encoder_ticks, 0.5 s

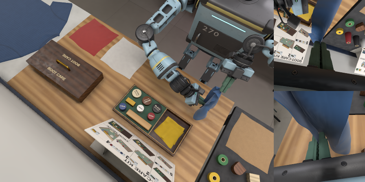R joints 89 17 -91 89 -64 39 -57, 418 129 114, -22 82 -53, 96 27 0, 2. L joints 144 34 -104 132 81 -85 -73, 427 134 316, 57 10 -81, -18 98 0, 2. Torso joints 466. Base. Camera 926 -31 969, -37 -19 -91, -56 82 6
3058,2246,1015,3062,1325,2495,1399,2,3683,2436,860,3549,2968,1079,1220,2,466,0,0,2048

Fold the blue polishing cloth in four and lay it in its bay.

3084,2275,996,3095,1315,2491,1431,5,3681,2425,858,3521,3003,1068,1248,5,466,0,0,2048
